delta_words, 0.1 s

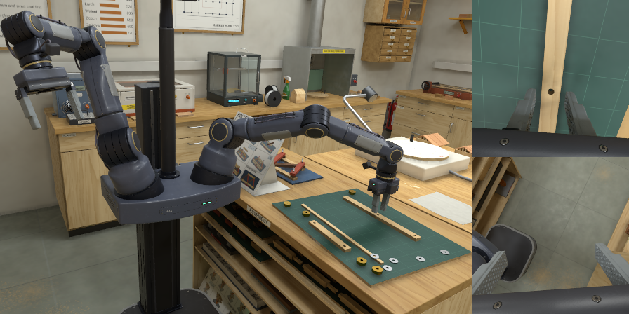R -421 234 891, 36 91 -20, -48 0 -88, 110. L 565 625 1267, -1 100 0, 88 1 47, 36. Base. Camera 675, 1 33 94, 100 -4 0

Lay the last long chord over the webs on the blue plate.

R right 0 L down 20 away 1 tipaway 0 B500500500
